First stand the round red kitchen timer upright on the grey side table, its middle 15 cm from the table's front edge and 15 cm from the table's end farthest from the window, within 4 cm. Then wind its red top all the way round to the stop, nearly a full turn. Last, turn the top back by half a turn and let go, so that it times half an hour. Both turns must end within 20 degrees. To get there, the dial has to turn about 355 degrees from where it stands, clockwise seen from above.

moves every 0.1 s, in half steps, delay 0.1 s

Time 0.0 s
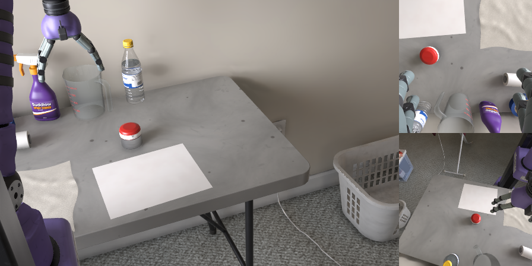C534 R416624514500600500406500466126t518426647i518574647m482574647r482426647e418537434

hold
R507504503t500506500i500494500m500494500r500506500
R516512507t500512500i500489500m500489500r500511500
R534528512500498500500t500511500i500489500m500489500r500511500
R552544519t500509499i500490499m500490499r500510499
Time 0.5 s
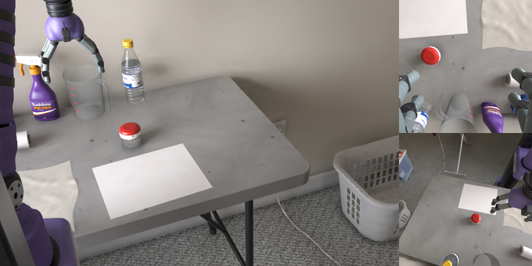C534 R418626515500600500406500466114t518435647i518565647m482565647r482435647e418537435

R564558523500498500500t500506500i500496500m500496500r500504500
R568564526500496500500t500505500i500496500m500496500r500504500
R564566523t500497501i500494501m500494501r500506501
R560570524t500507502i500479501m500479501r500521501
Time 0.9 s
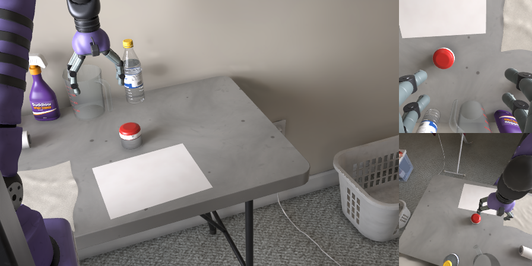C534 R432639520500600499407500464098t518443647i518558647m482558647r482442647e424543443

R555576520502498499500t500501500i500499500m500499500r500501500
R548580517502496499500t500507500i500494500m500494500r500506500
R536576513t500498499i500509499m500509499r500491499
R520566509500498500500
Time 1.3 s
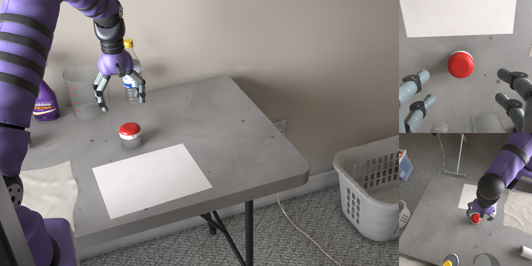C534 R444657524500600500408500462086t518447648i518548648m482548648r482452648e431552452

R509548504
R503530501502498499500
R501516497
hold
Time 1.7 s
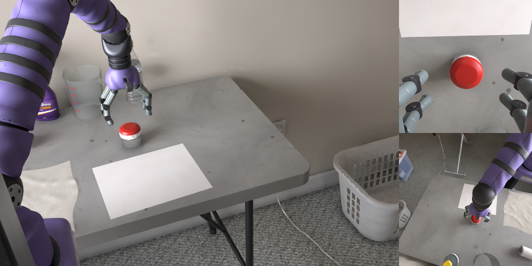C534 R446666525500600500408500461095t518444647i518555647m482555647r482445647e434558456

R500500500
hold
Rt500501500
R499508498t500507500i500495500m500495500r500505500
R499520498t500512500i500489500m500489500r500511500
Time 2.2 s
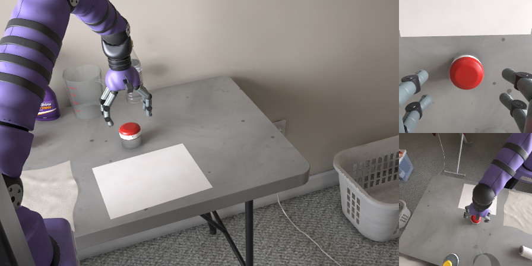C534 R446667525500600500408500461094t518445647i518555647m482555647r482445647e434558456

R500534500i500489500m500489500r500511500
R500548500t500507500i500489500m500489500r500511500
R500552500i500489500m500489500r500511500
R500552500t500504500i500488500m500488500r500512500
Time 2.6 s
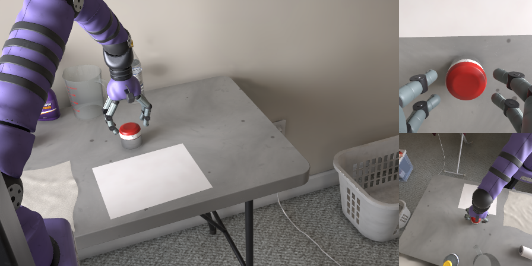C534 R445676525500600500408500461069t518457647i518542647m482542647r482458647e434562459

R500544500t500505500i500488500m500488500r500512500
R500534500t500509500i500488500m500488500r500512500
R500522500t500512500i500500499m500494500r500501500
R502514499t500513499i500501499m500501499
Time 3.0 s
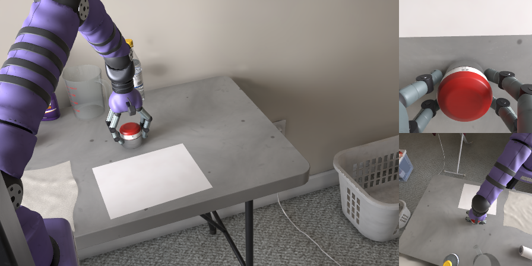C534 R445684525500600500408500461051t518465647i518532647m482530647r482468647e435567462

R502508499t500505498i500487497m500488497r500512497
Rt500513495i500470491m500472490r500527491
Rt500523492i500458484m500459483r500538484
R502502499t500525491i500460483m500460483r500540483
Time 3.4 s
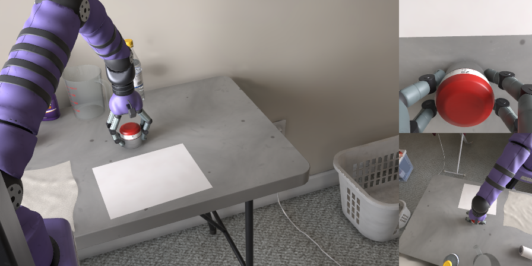C534 R445685525500600500408500461047t519467646i518530646m482529646r482469647e435568463

Ri500461484m500462484
Rt499525492
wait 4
R500492500
R502478499
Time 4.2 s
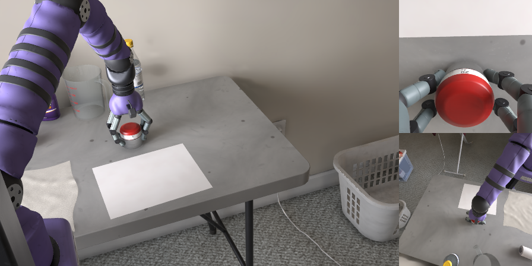C534 R445685525500600500408500461046t519468646i518530646m482528646r482470646e435568463

R500458500
R500444500
R500442500
R502450499
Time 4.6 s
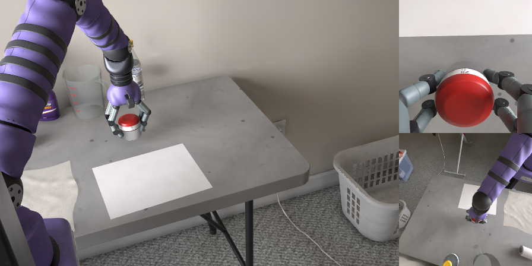C534 R445676525500600500408500461046t519468646i518530646m482528646r482470646e435564460

R500468500
R500486500
hold
hold
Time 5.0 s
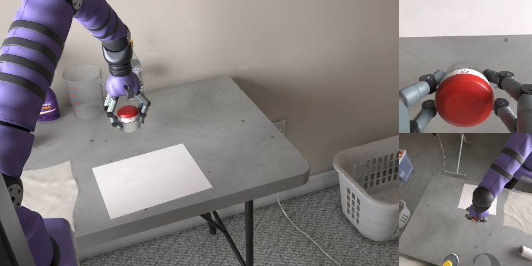C534 R445671525500600500408500461046t519468646i518530646m482528646r482470646e434560458

hold
R511498498
R529498494
R559498489500498500500
R583498486
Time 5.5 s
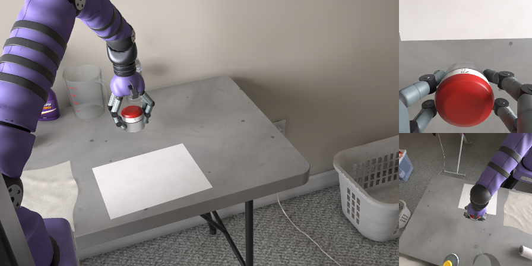C534 R450671524500600500408500460046t519468646i518530646m482528646r482470646e436560457

R595500483
R599500480500498500500e546514490
R600498479e546516490
R600498482500498500500e549518488
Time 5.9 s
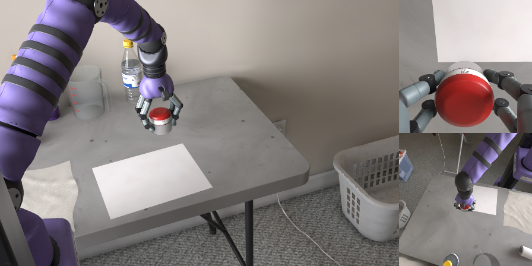C534 R471671520500600500409500459046t519468646i518530646m482528646r482470646e446562455

R600498482e550522490
R600500482e549526488
R600498482502498499500e547528489
R600498482
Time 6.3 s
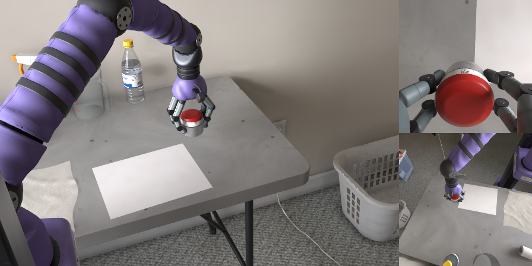C534 R493671516500600500409500458046t519468646i518530646m482528646r482470646e457567452

R597500481500498500500
R597506481
R591524483
R579542486
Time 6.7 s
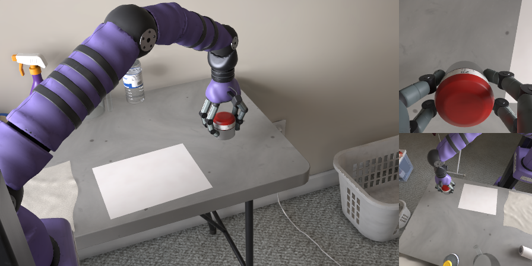C534 R515672512500600500410500457046t519468646i518530646m482528646r482470646e468576450

R551552491500498500500
R526550496
R507536500
R503524501501500497500
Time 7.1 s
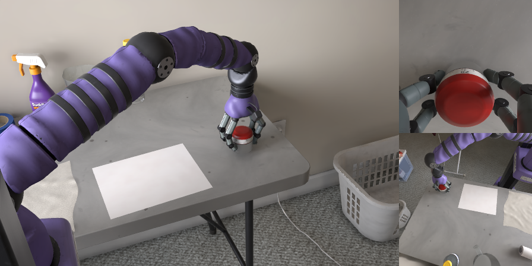C534 R525683510499600500410499456046t519468646i518530646m482528646r482470646e475590450

R500514500
R499512498
hold
hold
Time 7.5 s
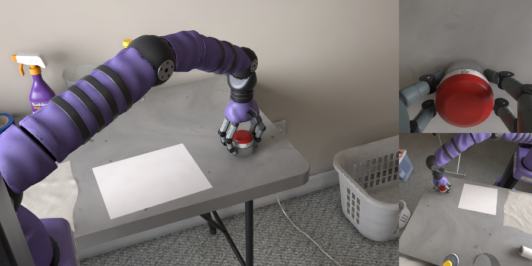C534 R525686510500600500410500456046t519468646i518530646m482528646r482470646e475592451

R500504500t500513497i500479494m500480494r500521494
R500500500t501500500i500499500m500499500r500501500
Rt500499500i500501500m500501500r500499500
Rt500499500i500501500m500501500r500499500
Rt499498500i500501500m500501500r500499500
R499500498500498500500t500498500i500502500m500502500r500498500
R499496498500492500500t499492500i500509500m500510500r500491500
R500488500500484500500m500510500r500490500
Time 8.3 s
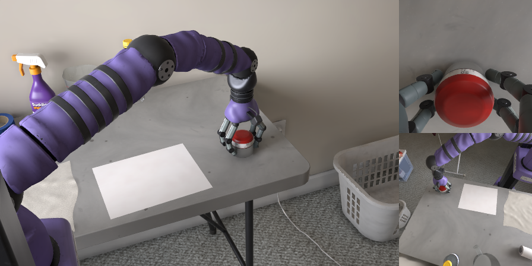C534 R525685510500600500411500455054t519464646i518534646m482532646r482466647e475592451

R500480500500476500500t500496500i500506500m500507500r500493500
R500476500500468500500i500502500r500498500
R502478499500464500500t500501500r500501500
R502482499500466500500
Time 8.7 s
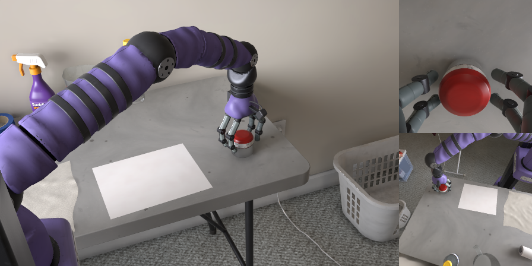C534 R525681510500600500422500437067t519458646i518541646m482541646r482458647e476590450

R500488500500480500500
hold
hold
R500500500500500500500
Rt500503500i500497500m500497500r500503500
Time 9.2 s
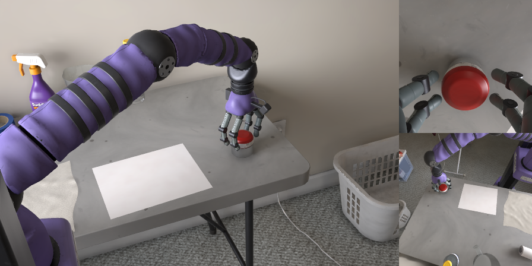C534 R525679510500600500430500428066t518459646i518541646m482541646r482459647e476588449

Rt500508500i500492500m500492500r500508500
Rt500512500i500488500m500488500r500512500
Rt500512500i500488500m500488500r500512500
Rt500501500i500498500m500498500r500503500
Rt500510497i500484496m500485496r500514496
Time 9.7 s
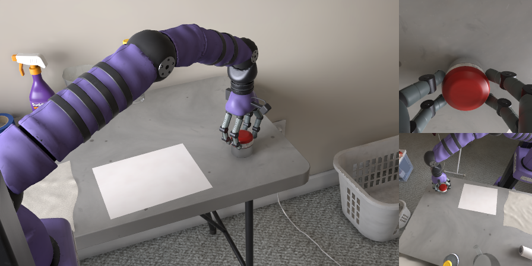C534 R525679510500600500430500428049t518468647i518533647m482532647r482468647e476588449

Rt500520494i500470490m500471490r500528490
Rt500526491i500463485m500464486r500535486
Ri500464486m500466487
hold
hold
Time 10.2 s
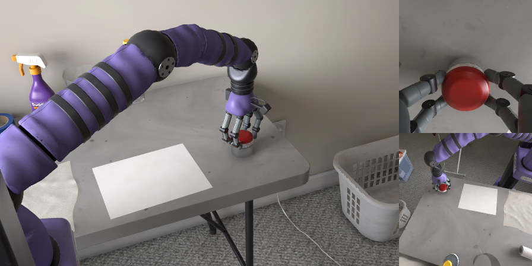C534 R525680510500600500430500428046t519469646i518531646m482530646r482470646e476588449

R500504500t499524492
R500510500
R500514500
R500520500498504501500
R500520500498522501500
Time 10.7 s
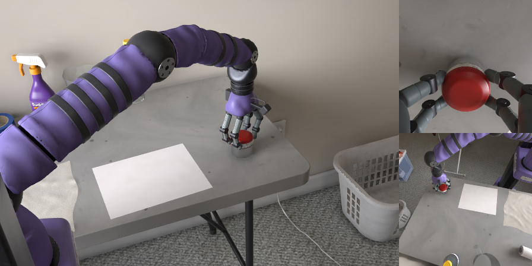C534 R525680510501600500430500429046t519469646i518531646m482530646r482471646e476589449

R500520500501546502500
R500520500501574502500
R498520501500596500500
R498520501498606501500
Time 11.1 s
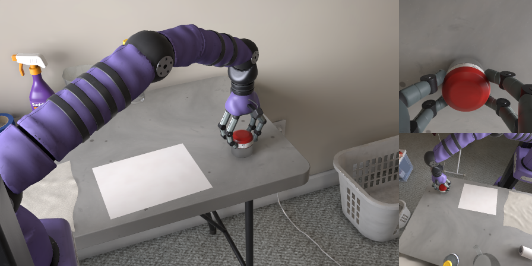C534 R525680510500600500407500464046t519470646i518531646m482530646r482471646e475589450

R498520501498608501500
R498520501500608500500
R498520501500608500500
R498520501501608502500
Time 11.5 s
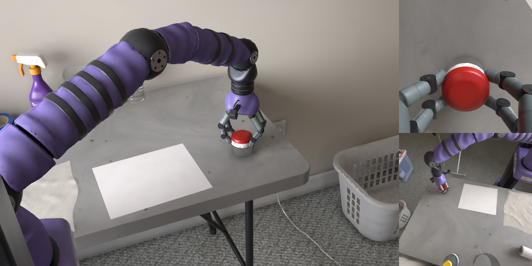C534 R525680510501600500410501543046t519469646i518531646m482530646r482470646e472589453

R498520501501606502500
R498520501498606501500
R498520501498608501500
R498520501500608500500
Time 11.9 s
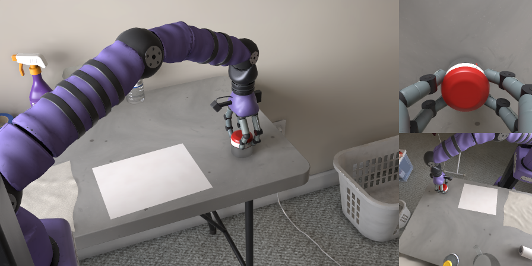C534 R525680510500600500468500595046t519469646i518531646m482529646r482470646e470590455

R497520502501608502500
R498520501501608502500
R500520500500608500500
R500520500500606500500
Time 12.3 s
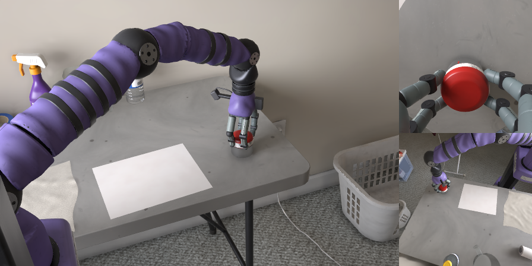C534 R526680510500600500548500588046t519469646i518530645m482529645r482470646e468590457

R498520501500606500500
R499520503500608500500
R499520503500608500500
R498520501500608500500
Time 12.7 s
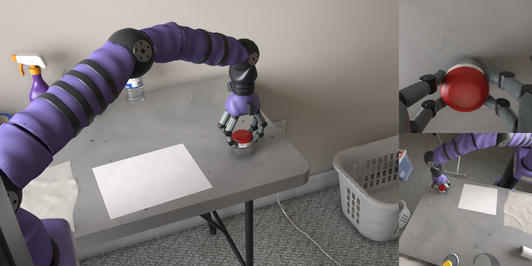C534 R525680510500600500596500527046t519469646i518530645m482529645r482470646e465591460

R498520501500608500500
R500520500498608501500
R500520500498608501500
R500520500500608500500
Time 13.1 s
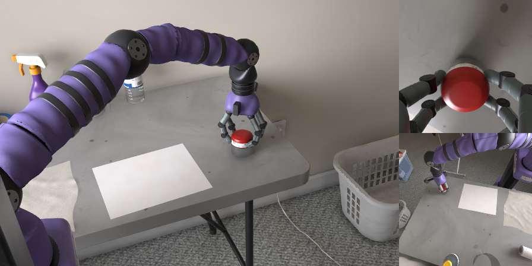C534 R525680510500600500586500448046t519469646i518530645m482529645r482470646e463593462

R499520498500608500500
R500520500498606501500
R500520500498606501500
R499520498498608501500
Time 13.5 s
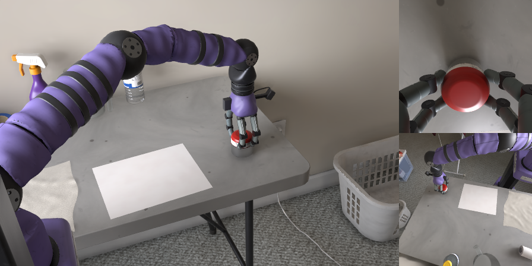C534 R525680510500600501522501402046t519469646i518530645m482529645r482470646e460594464

R499520498498606501500
R499520498498592501500
R499520498498576501500
R501520497498556501500
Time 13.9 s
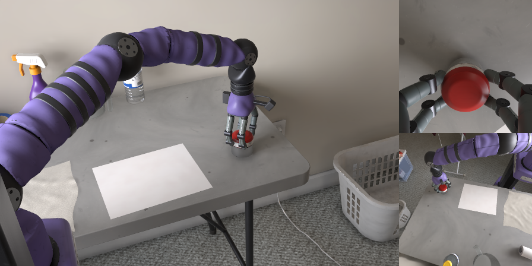C534 R525680510501600501452501412046t519469646i518530645m482529645r482470646e458596465

R501520497498538501500
R501520497498520501500
R499520498499508503500
hold
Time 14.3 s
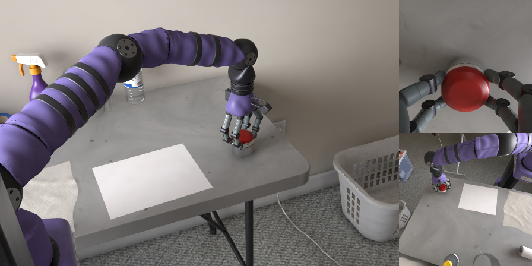C534 R525680510501600500433501426046t519469646i518530645m482529645r482470646e458597466

hold
R498520497498482501500e498512504
R498520497498460501500e499510503
R500520496498438501500e506504498
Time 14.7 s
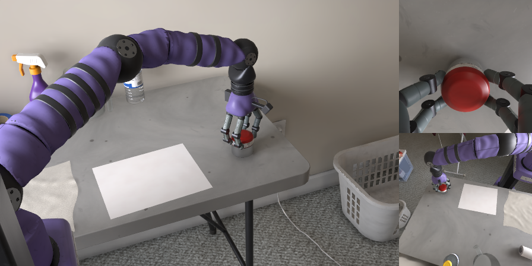C534 R525680510501600500440501420046t519469646i518530645m482529645r482470646e458597466

R500520496498420501500e505500497
R501520497498406501500
R501520497498396501500
R501520497498392501500
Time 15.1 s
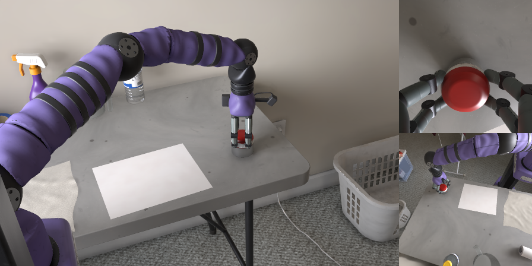C534 R525680510501600500499500400046t519469646i518530645m482529645r482470645e459595465

R501520497498392501500
R501520497498392501500
R502520499498392501500
R500520500498392501500
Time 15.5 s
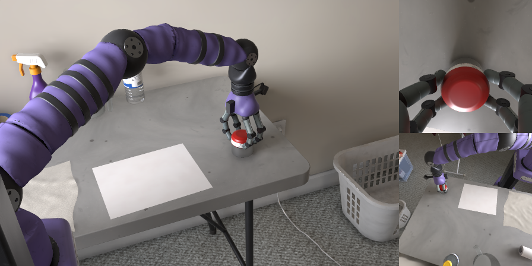C534 R525680510501600501572500431046t519469645i518530645m482529645r482470645e461593463

R500520500498392501500
R500520500498392501500
R498520501498390501500
R497520502498390501500
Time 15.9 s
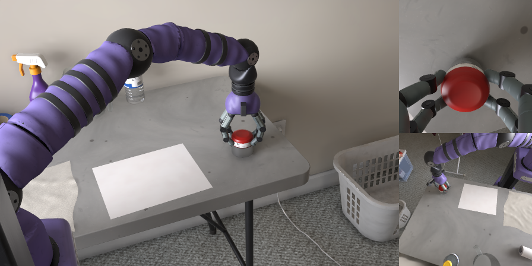C534 R526680510500600500600500506046t519469645i518530645m482529645r482470645e464592461

R498520501498396501500
R498520501500418500500
R497518499500444500500
R497510499498472501500
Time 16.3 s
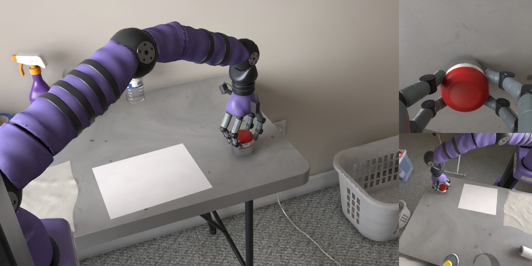C534 R526680510500600501574499568046t519469645i518530645m482529645r482470645e466591458

R497504499498490501500
R497502499
hold
hold
R498502501t500518495i500473492m500474492r500526492
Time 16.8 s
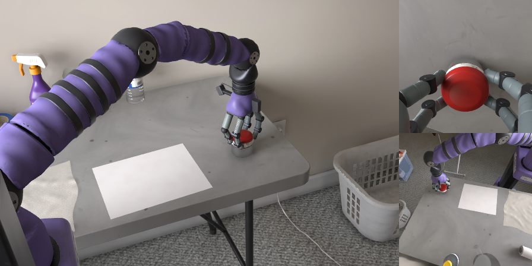C534 R526680510500600500568500573046t519469645i518531646m482529645r482470646e467590458

R498500501t500506499i500490498m500491498r500509498
Rt500499500i500501500m500501500r500499500
Rt500499500m500501500
Rt500499500i500501500m500501500r500499500
R500498500t500498500i500501500m500501500r500499500
R500490500t500494500i500505500m500506500r500494500e493498504
R500476500t499488500i500513500m500514500r500487500
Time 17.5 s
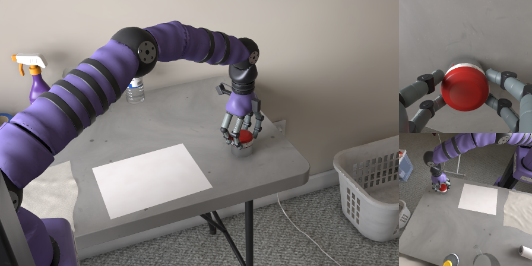C534 R525679510500600500568500573052t519465646i518534646m482533646r482467646e467590458

R500450500t499485500i500517500m500518500r500483500
R500428496m500513500
R490414488t500494500i500507500m500507500r500493500
R479410478
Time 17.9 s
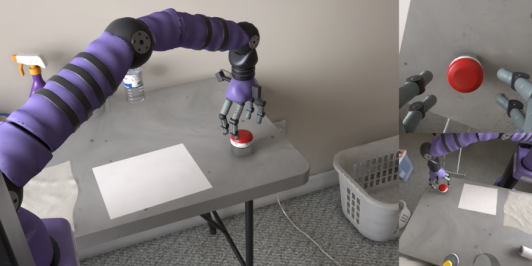C534 R525667510500600500568500573084t518450646i518550646m482550646r482451646e465585457

R470422467t500499501
R465442463
R472462470
R483478480
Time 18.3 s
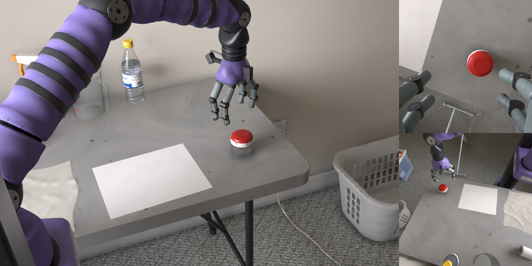C534 R519653504500600500568500573087t518449647i518551646m482551646r482449646e457568452

R493492488
R500496493
R500498500
R498500504
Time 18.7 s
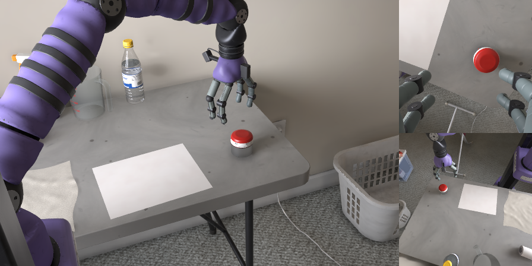C534 R517650500500600500568500573086t518449647i518551646m482551646r482449646e455563450

R498500504
hold
hold
hold
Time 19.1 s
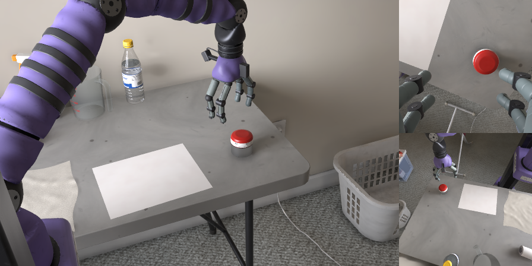C534 R517650501500600500568500574086t518449647i518551646m482551646r482449646e455564451

hold
hold
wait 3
R502500496
hold
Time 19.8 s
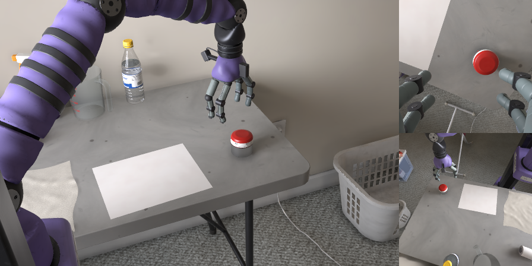C534 R517650501500600500568500574086t518449647i518551646m482551646r482449646e455564451

hold
hold
hold
hold
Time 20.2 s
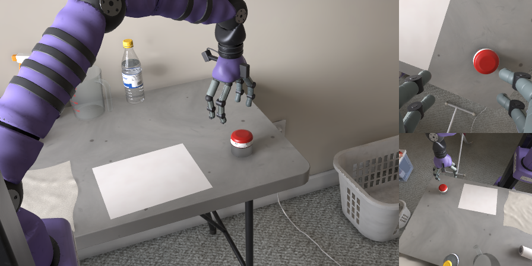C534 R517650501500600500568500573086t518449647i518551646m482551646r482449646e455564451

done
